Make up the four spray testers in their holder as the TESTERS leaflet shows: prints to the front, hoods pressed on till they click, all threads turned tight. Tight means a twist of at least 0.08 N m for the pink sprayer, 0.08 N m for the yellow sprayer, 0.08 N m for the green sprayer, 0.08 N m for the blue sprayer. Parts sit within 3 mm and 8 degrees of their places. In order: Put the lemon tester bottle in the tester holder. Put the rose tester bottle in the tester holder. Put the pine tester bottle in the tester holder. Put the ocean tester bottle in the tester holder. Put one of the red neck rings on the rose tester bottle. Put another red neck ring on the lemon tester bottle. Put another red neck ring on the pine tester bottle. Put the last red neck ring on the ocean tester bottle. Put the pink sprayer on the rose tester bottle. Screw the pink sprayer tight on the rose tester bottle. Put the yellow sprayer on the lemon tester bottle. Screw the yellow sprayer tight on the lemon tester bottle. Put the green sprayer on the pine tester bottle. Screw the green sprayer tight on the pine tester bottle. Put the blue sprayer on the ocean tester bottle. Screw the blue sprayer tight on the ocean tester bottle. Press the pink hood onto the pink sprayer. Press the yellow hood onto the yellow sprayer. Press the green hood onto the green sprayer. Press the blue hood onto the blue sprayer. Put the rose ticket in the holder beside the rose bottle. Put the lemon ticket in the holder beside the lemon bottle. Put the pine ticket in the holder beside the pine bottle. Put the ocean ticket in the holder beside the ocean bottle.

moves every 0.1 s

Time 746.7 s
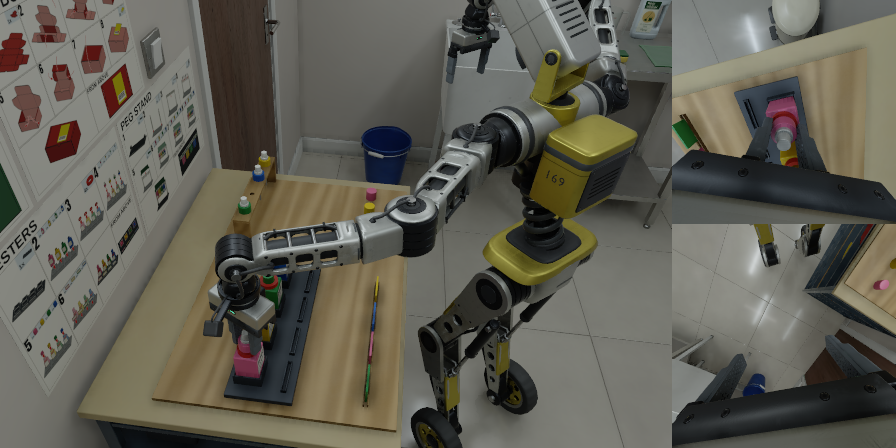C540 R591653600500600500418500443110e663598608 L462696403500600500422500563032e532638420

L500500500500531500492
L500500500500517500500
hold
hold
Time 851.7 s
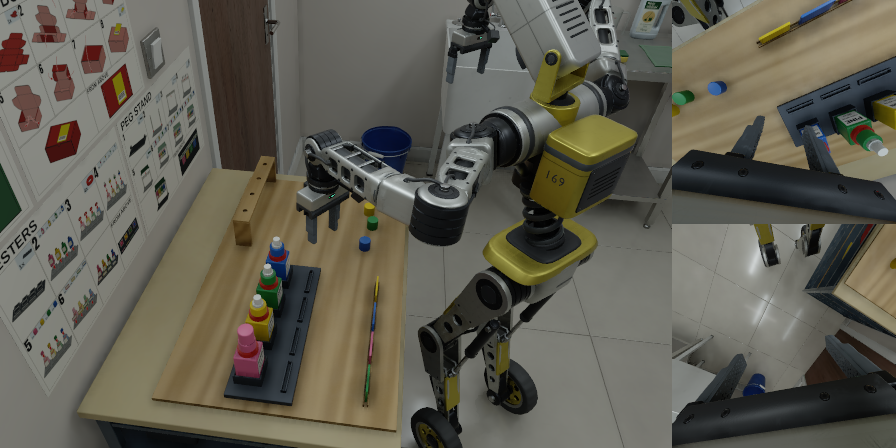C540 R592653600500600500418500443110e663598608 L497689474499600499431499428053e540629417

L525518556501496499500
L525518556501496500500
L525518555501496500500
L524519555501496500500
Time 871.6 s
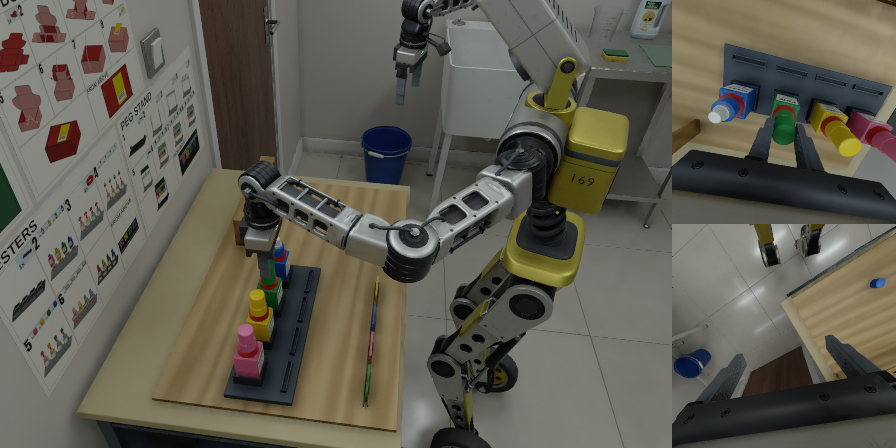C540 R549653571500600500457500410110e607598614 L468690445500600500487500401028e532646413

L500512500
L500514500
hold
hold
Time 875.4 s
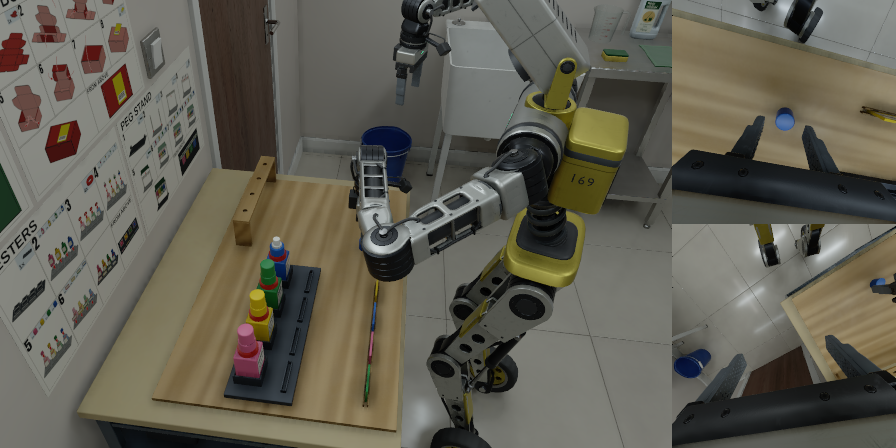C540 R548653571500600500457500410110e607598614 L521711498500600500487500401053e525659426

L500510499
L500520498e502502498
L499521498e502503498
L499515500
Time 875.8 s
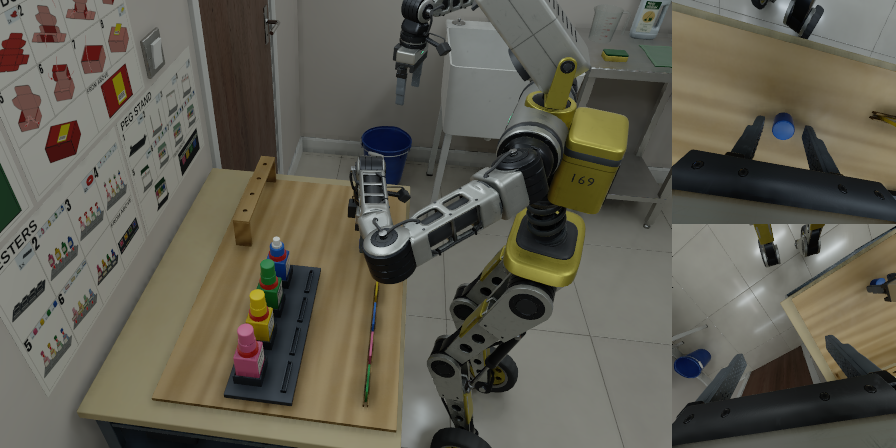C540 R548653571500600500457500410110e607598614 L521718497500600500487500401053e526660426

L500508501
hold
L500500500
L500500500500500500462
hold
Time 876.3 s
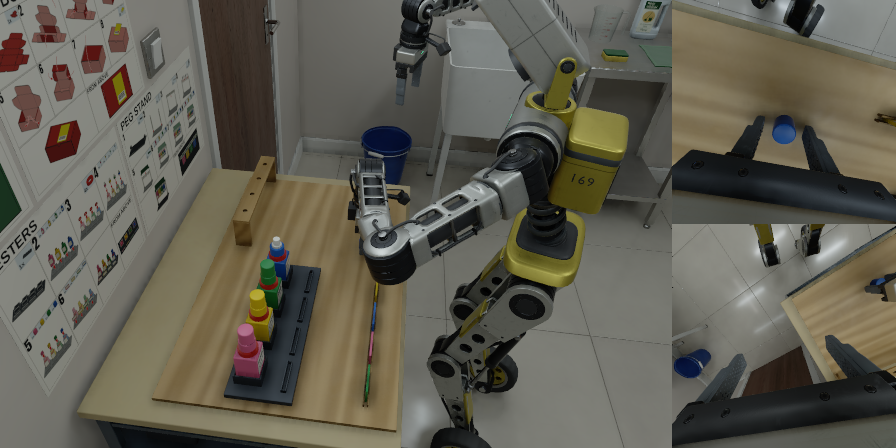C540 R548653571500600500457500410110e607598614 L521720498500600500487500401045e526661426

hold
hold
hold
hold
L494489495
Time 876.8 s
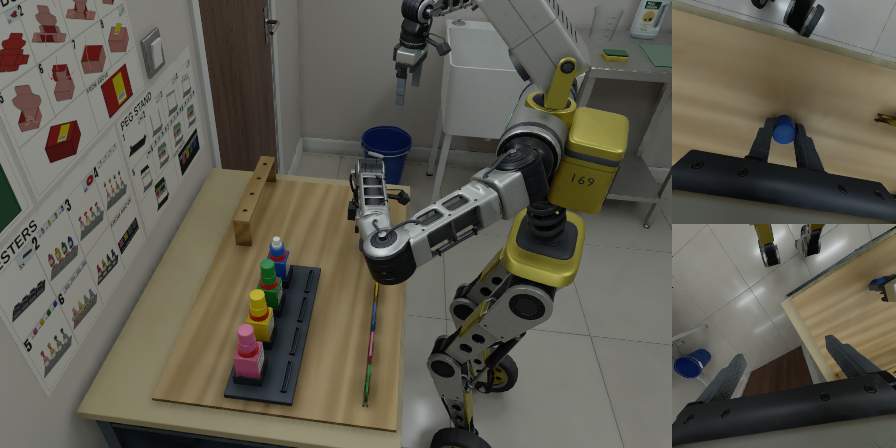C540 R548653571500600500457500410110e607598614 L521719498500600500487500401028e526661426

L485477489
L475469483
L467466478
L463465475
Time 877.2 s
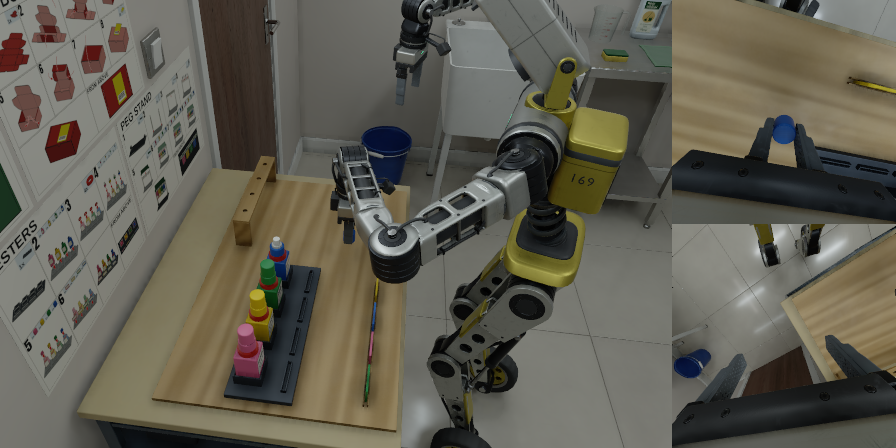C540 R548653571500600500457500410110e607598614 L509705490500600500487500401028e527654421

L462465473
L461465473
L460466473
L459468473
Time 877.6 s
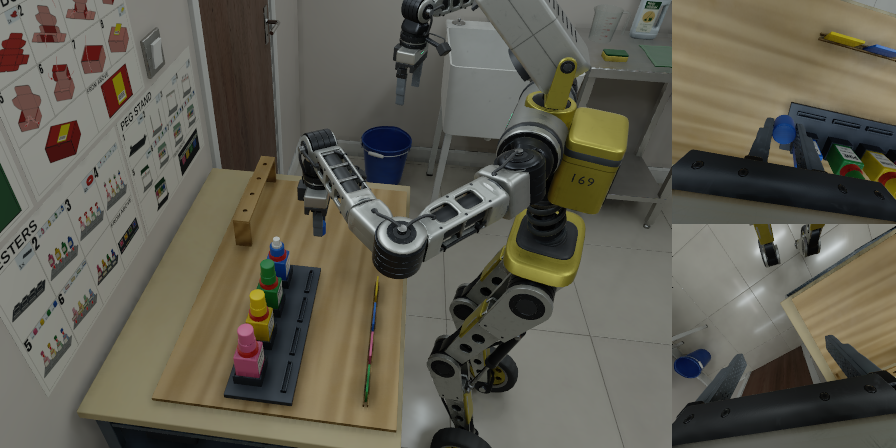C540 R548653571500600500457500410110e607598614 L491690478500600500487500401028e528648418

L459470472
L460474473
L462480475
L471492481
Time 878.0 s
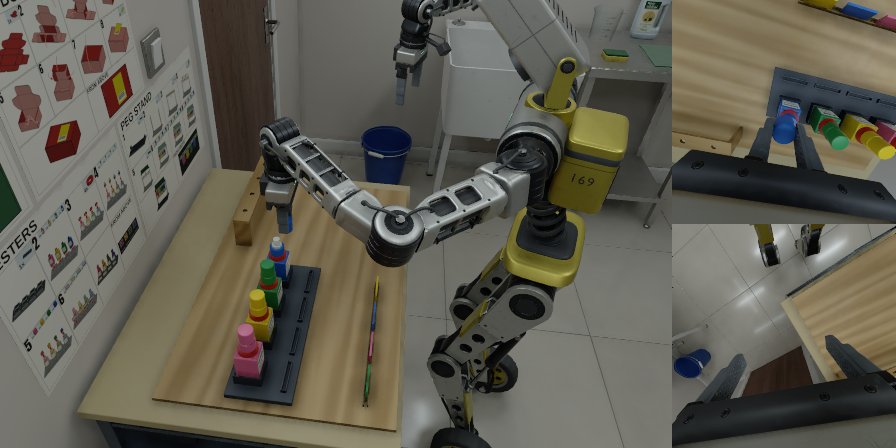C540 R548653571500600500457500410110e607598614 L474680468501600501487501401028e526645421

L482503488e499496502
L491508494
L497506498
L500504500
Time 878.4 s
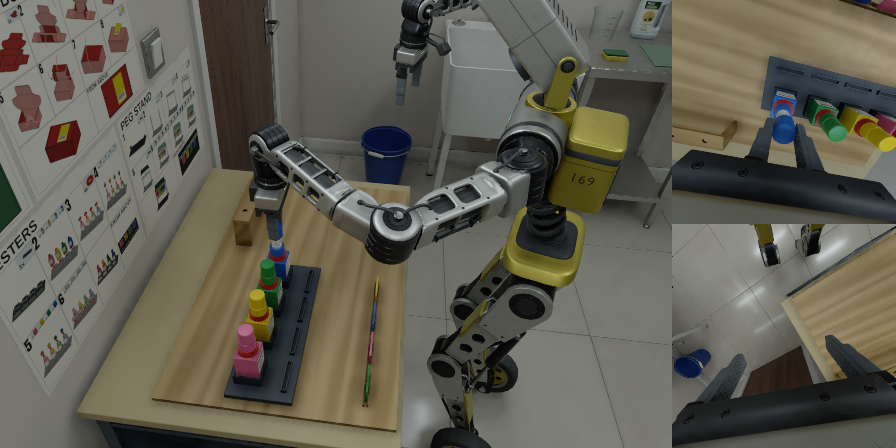C540 R548653571500600500457500410110e607597614 L470682465500600500487500401028e525644422

hold
hold
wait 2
L500504501
L499508501
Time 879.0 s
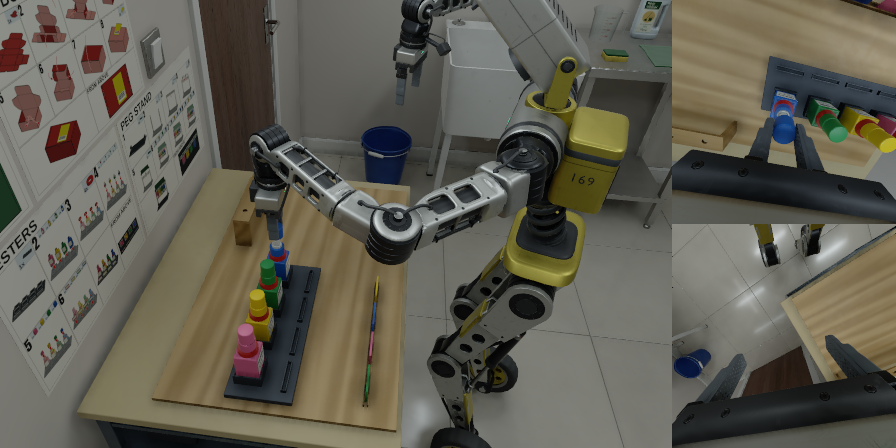C540 R548653571500600500457500410110e607597614 L470683466500600500487500401028e525644422

L499511501
L500512501
L500510500
L500508500
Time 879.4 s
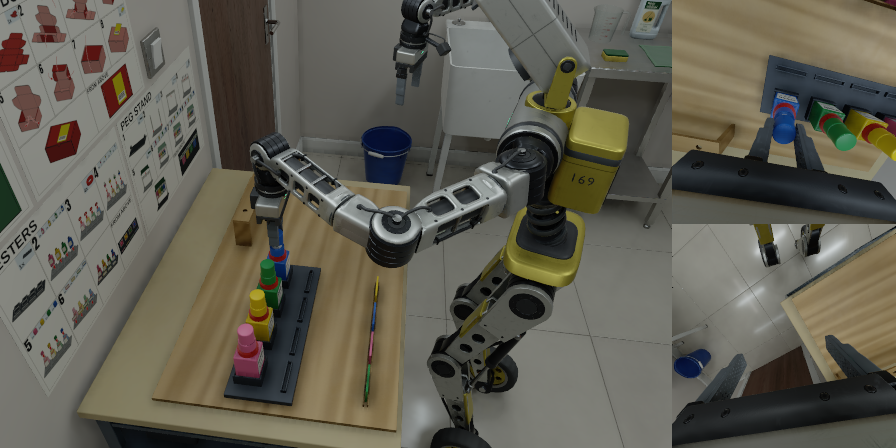C540 R548653571500600500457500410110e607598614 L470688466500600500487500401028e526646421

L500506500
L500505500
hold
hold
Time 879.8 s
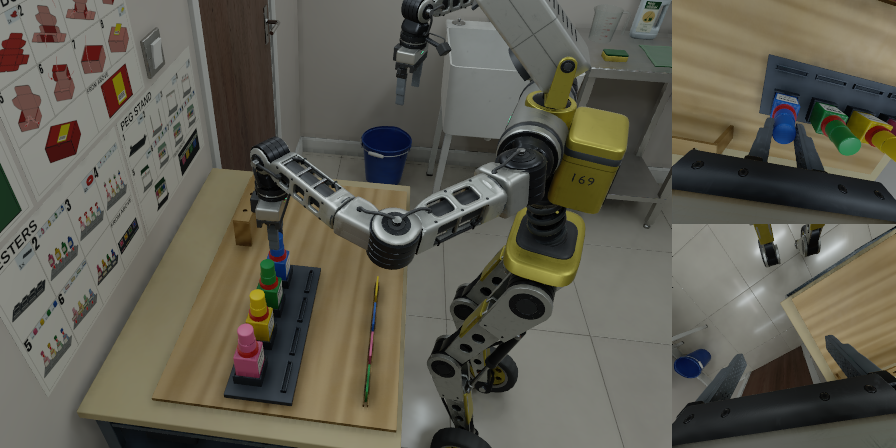C540 R548653571500600500457500410110e607597614 L470690466500600500487500401028e526646421

L500505500
L500509500
L500513499
L500515499
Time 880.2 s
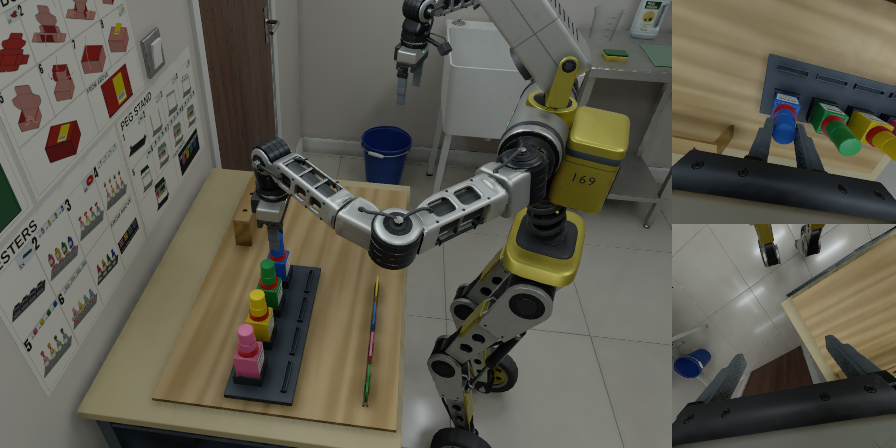C540 R549653572500600500457500410110e607597614 L470690466499600500487500401029e526647421

L500515499
L500512499
L500507499
L500502499
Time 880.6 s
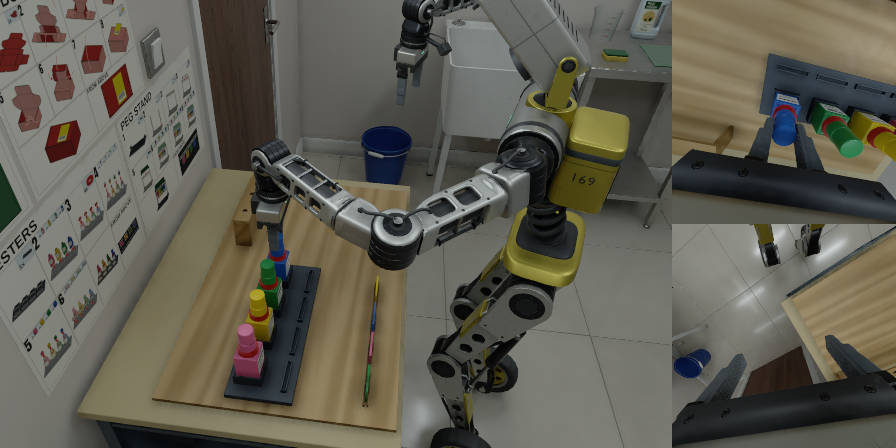C540 R549653572500600500457500410110e607598614 L470691466499600500487500401028e526647421

L500501499500500499500
hold
hold
hold
L500502500500500500522
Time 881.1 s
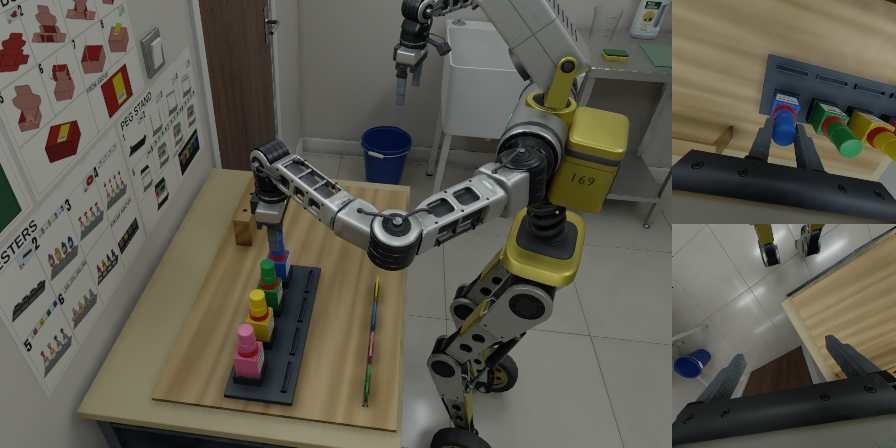C540 R548653571500600500457500410110e607598614 L470691466500600500487500401028e526647421

hold
hold
hold
L500498500
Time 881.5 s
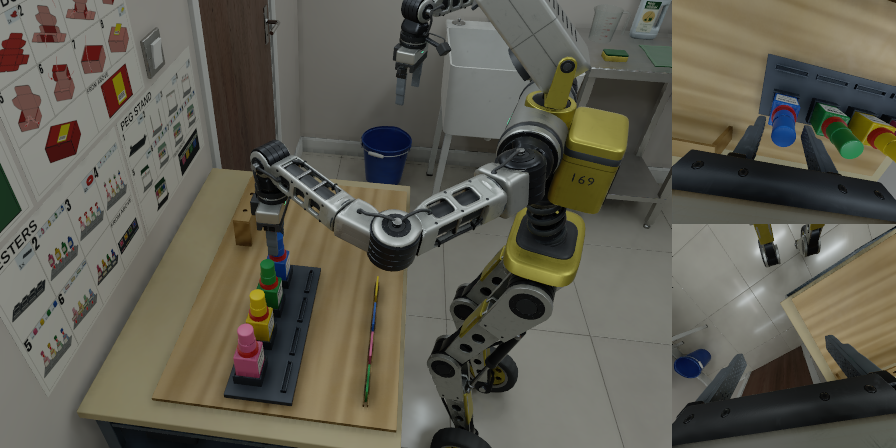C540 R548653571500600500457500410110e607597614 L470691466500600500487500401050e526647421

L500491500
L500484501
L501483501
L501486500
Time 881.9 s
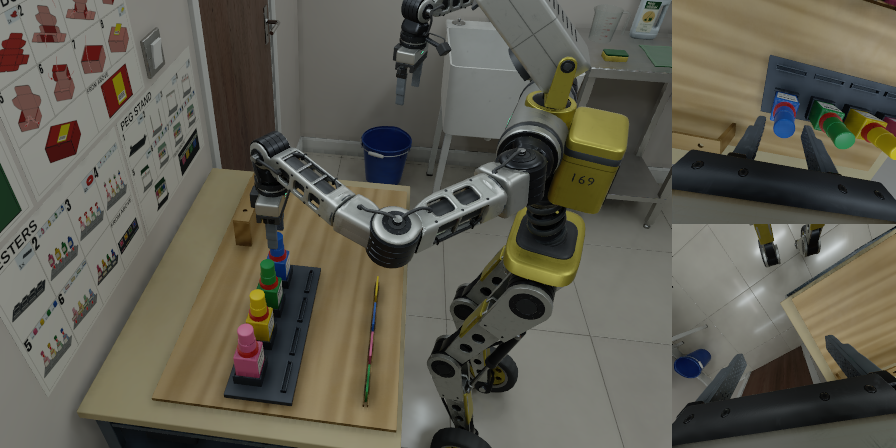C540 R548653571500600500457500410110e607597614 L470686466500600500487500401050e526645421

L500492500
hold
L500500500
hold
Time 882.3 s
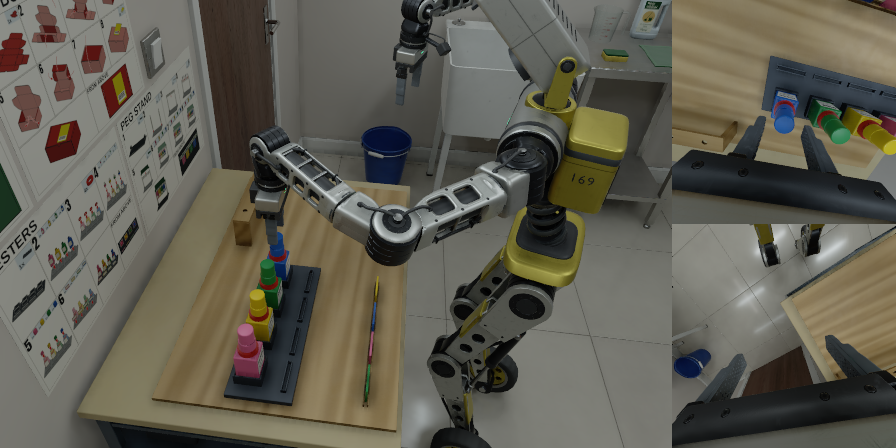C540 R548653571500600500457500410110e607597614 L470684466500600500487500401050e525645422

L500500500500500500460
L500500500500500500460
L500499500500500500467
hold
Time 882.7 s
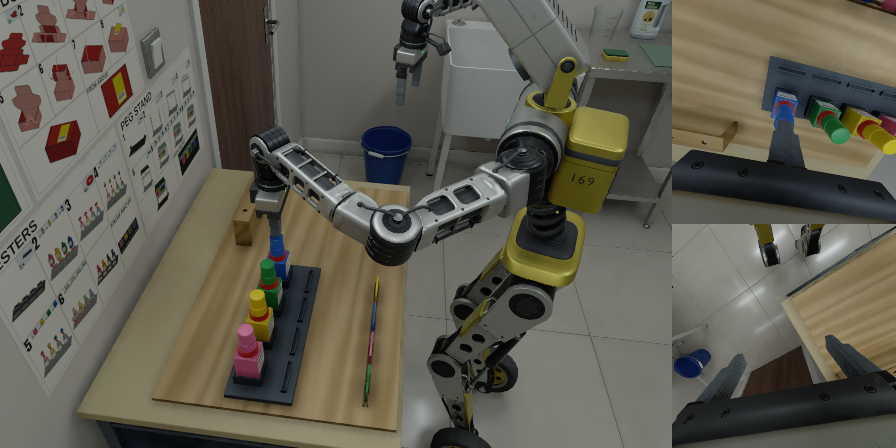C540 R548653571500600500457500410110e607597614 L470683466500600500487500401000e525645422

hold
hold
L500504500
L500508500
L500512499
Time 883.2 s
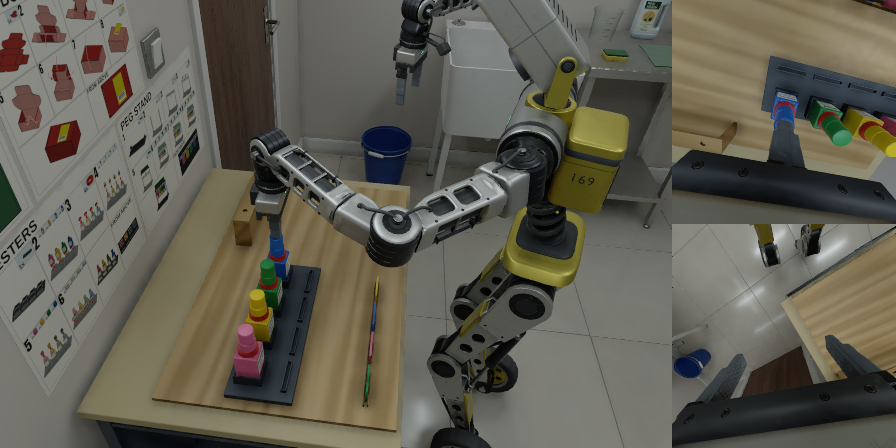C540 R549653571500600500457500410110e607597614 L470685466500600501487501401000e526645422

L500514499
L500518499499500499500
L500522499
L500522499
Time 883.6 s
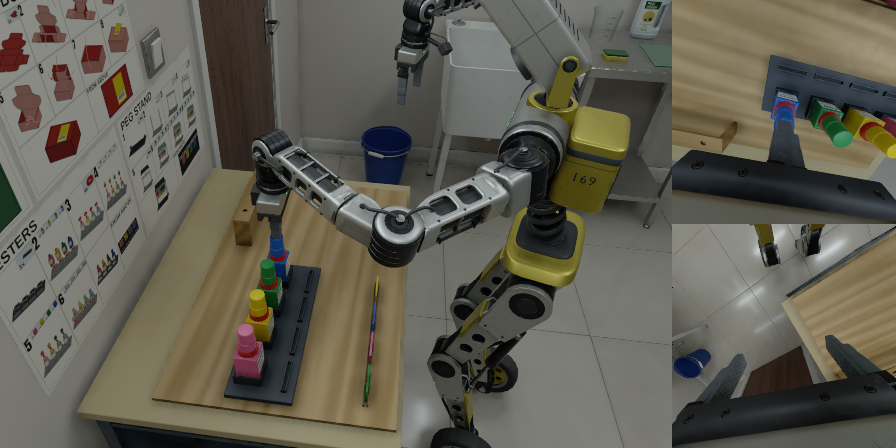C540 R549653572500600500457500410110e607597614 L471685466498600501487501401000e526646421

L500521499
L500516499
L500510499
L500503499
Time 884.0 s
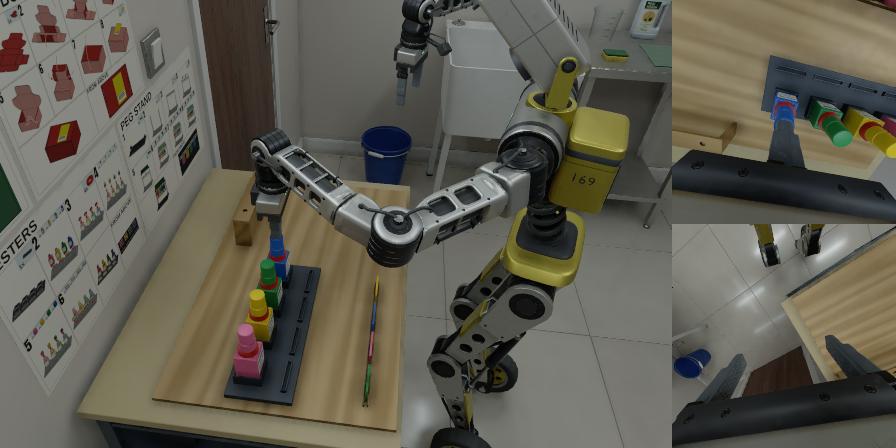C540 R549653572500600500457500410110e607598614 L470685466499600500487500401000e526646421

L500497499
L500496500
hold
L500499500
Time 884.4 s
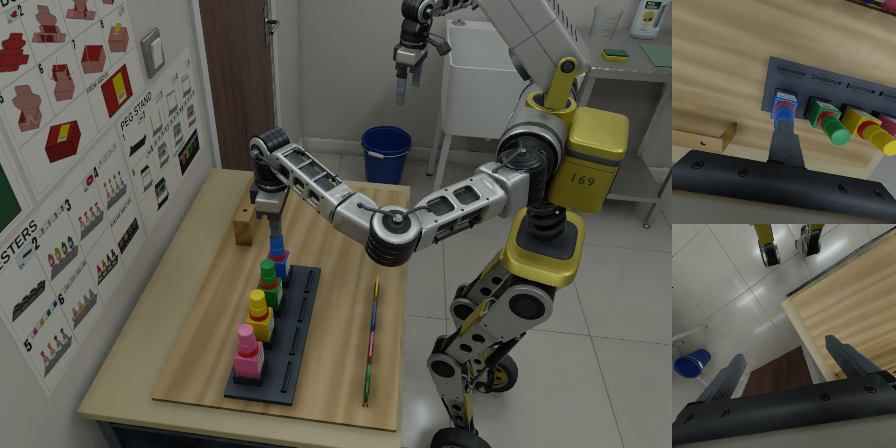C540 R548653571500600500457500410110e607598614 L471684466500600500487500401000e525645422

hold
L501499498
L508493492
L518488484500500500510
L530495473
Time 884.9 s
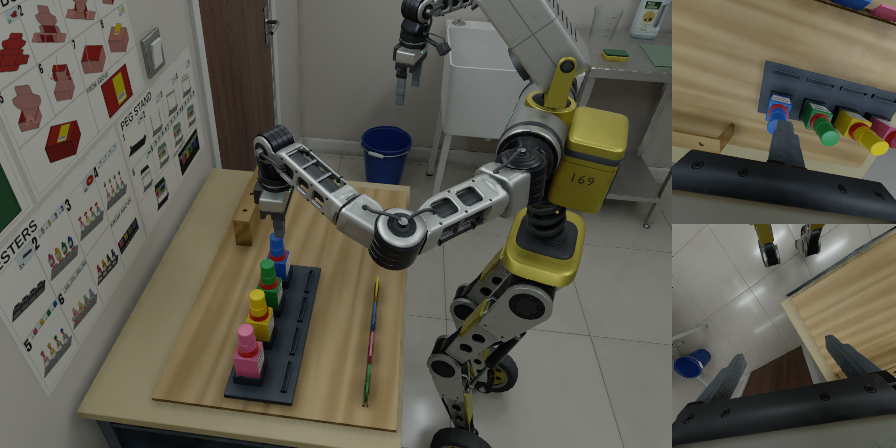C540 R548653572500600500457500410110e607597614 L474681462500600500487500401000e528644418

L539507465500500500532
L543516462
L543520462500500499524
L542523462
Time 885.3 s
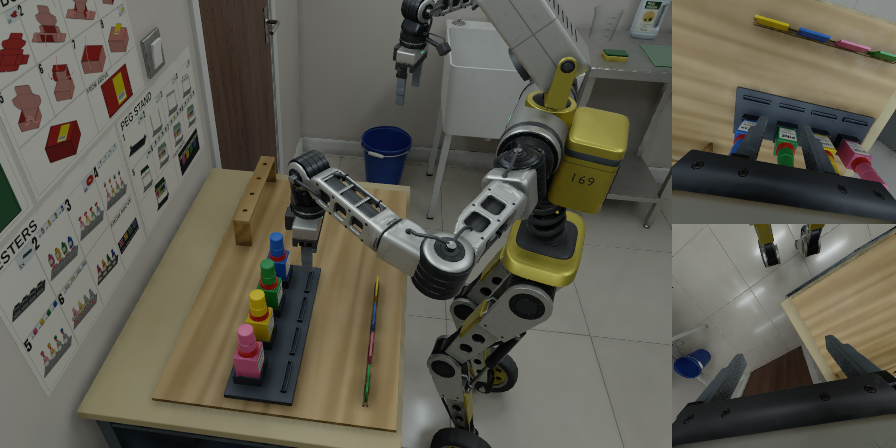C540 R548653571500600500457500410110e607598614 L491687446500600500487500401056e546642400

L541524462500500500514
L541526463e552483478
L540527464e551484484
L538527466501500499500e545486490
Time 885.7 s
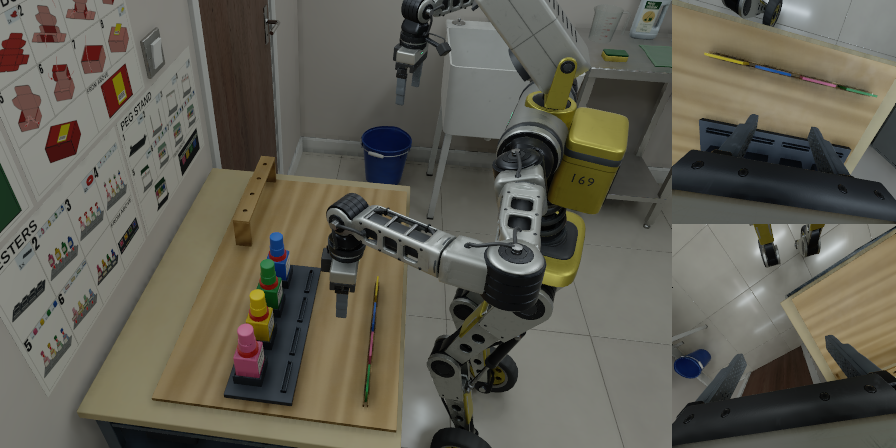C540 R548653571500600500457500410110e607598614 L509698429499600500487500401070e568634389

L535527469
L526522477
L516516485
L508510492
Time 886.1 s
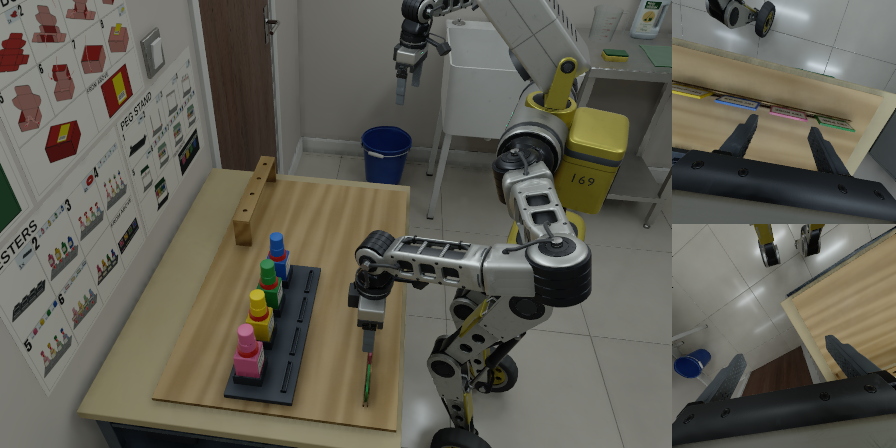C540 R549653571500600500457500410110e607598614 L520708418500600501487501401070e581630387

L503506496
L501502499
hold
hold
hold
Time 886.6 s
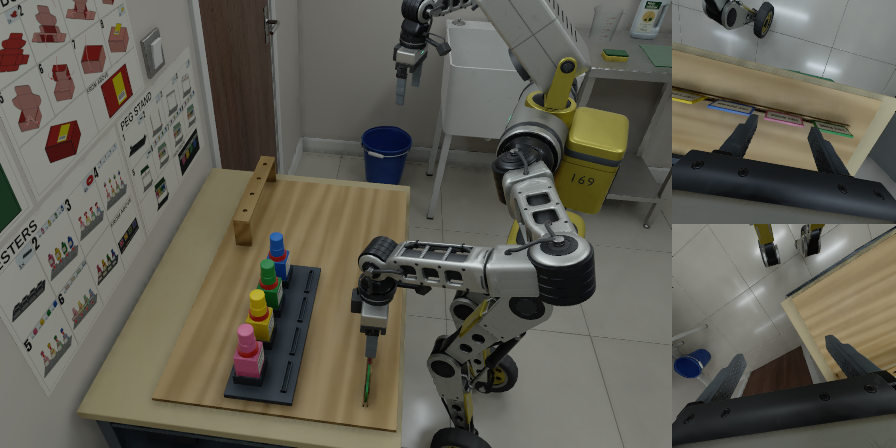C540 R548653571500600500457500410110e607598614 L521709417500600500487500401070e581629387

L500510500
L500519500
L500520500
L501515500
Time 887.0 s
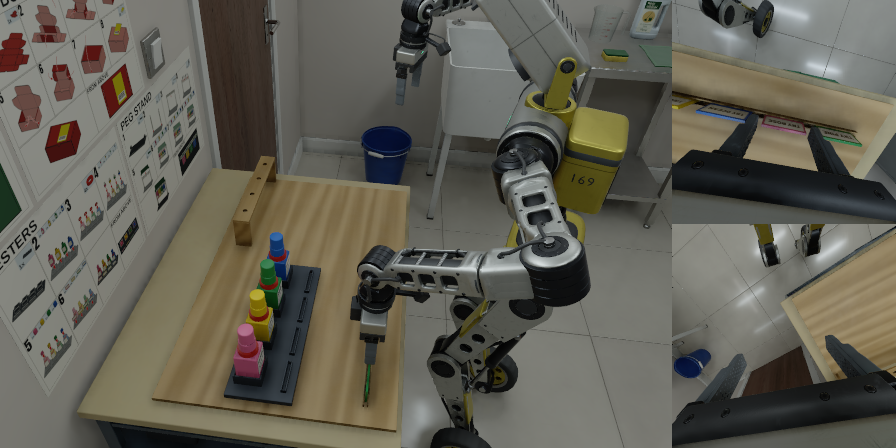C540 R548653571500600500457500410110e607598614 L521715417500600500487500401070e579630387

L501508500
hold
hold
L499500500500500500484
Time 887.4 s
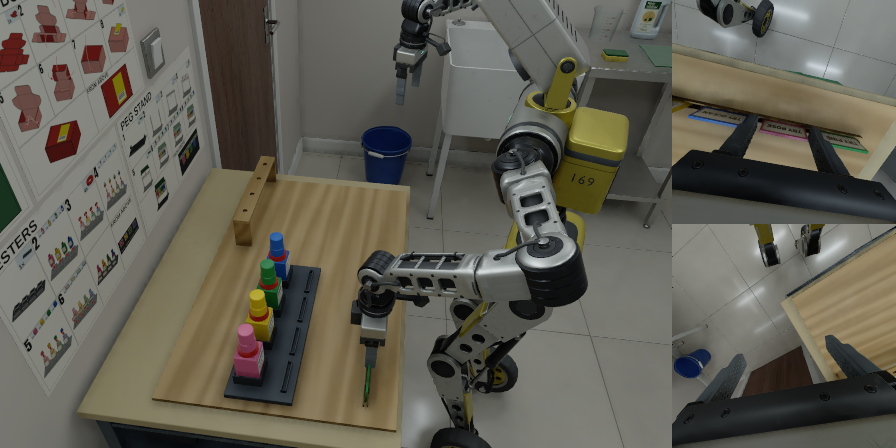C540 R548653571500600500457500410110e607598614 L521717417500600500487500401070e578630387

hold
hold
hold
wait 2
L498486499500500500490
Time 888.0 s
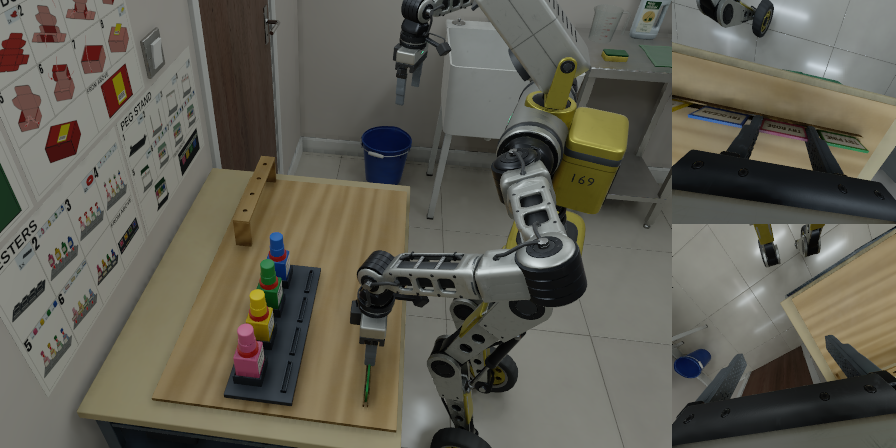C540 R548653571500600500457500410110e607598614 L521717417501600500487500401059e578630387

L493474497
L474478489
L455490480
L446497476
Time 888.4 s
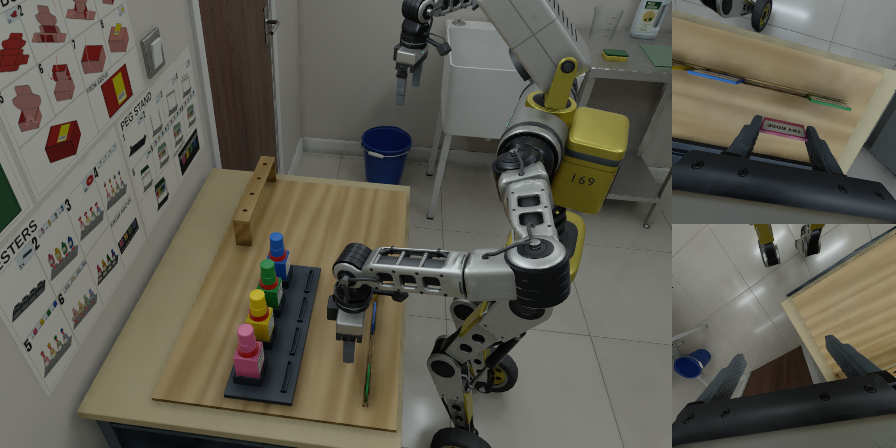C540 R548653571500600500457500410110e607598614 L507709412501600501487501401059e574632388

L445499476
L447499477499500501500
L451500478
L461500482
